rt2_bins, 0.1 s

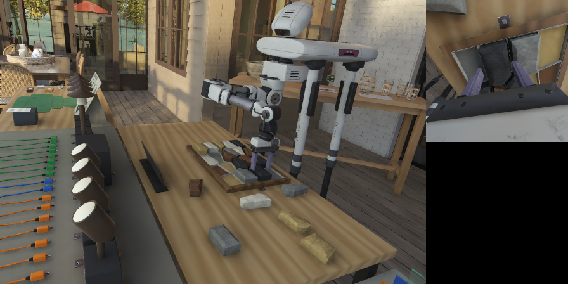R 509 378 61, 5 0 -100, 100 1 5, 64. Base. Camera 1189 1297 564, -41 -84 -35, -91 41 8

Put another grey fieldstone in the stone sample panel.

0 128 128 131 128 128 128 107 128 128 128
